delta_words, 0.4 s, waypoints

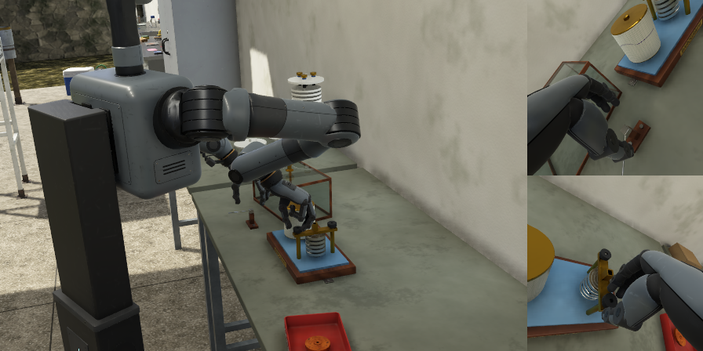R 54 700 1554, 1 100 -1, 97 -1 -23, 26, tips 16 23 124, 25 65 125, 6 64 125, -13 42 57. L -84 745 1859, 0 100 0, -99 0 17, 64, tips 17 -6 124, 27 -87 125, 6 -87 124, -16 -87 121. Base. Camera 837, -2 34 94, 100 6 0

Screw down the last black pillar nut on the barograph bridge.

R left 1 up 4 ccw 49 open 6t501500500i500506500m500507500r500499509 L right 0t500500500i500500500r500499500
